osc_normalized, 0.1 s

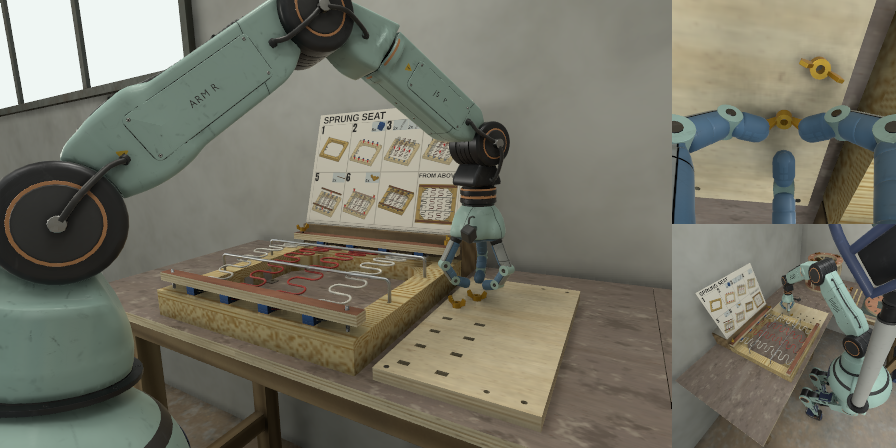R 499 -276 26, 0 0 -100, 39 92 0, 25, tips 0 -21 132, 18 10 132, -18 10 133. Base. Camera -234 -480 283, 81 56 -18, 56 -83 -4

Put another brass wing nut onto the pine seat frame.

[-0.006, -0.003, -0.044, 0.000, 0.000, 0.000, 0.65, 0.000, 0.000, 0.000, 0.000, 0.000, 0.000, 0.000, 0.000, 0.000, 0.000, 0.000, 0.000]
